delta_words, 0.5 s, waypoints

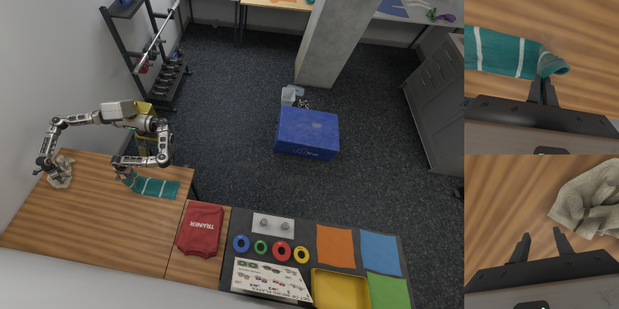R -1237 1421 554, -4 97 -26, -68 17 72, 46. L -724 1374 568, -3 99 -10, -99 -1 17, 7. Base. Camera 2361, 2 87 49, 100 -2 0

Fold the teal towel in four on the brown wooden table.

R right 0 L right 66 up 17 near 12 tipaway 1 tipleft 6 open 1 B500500500
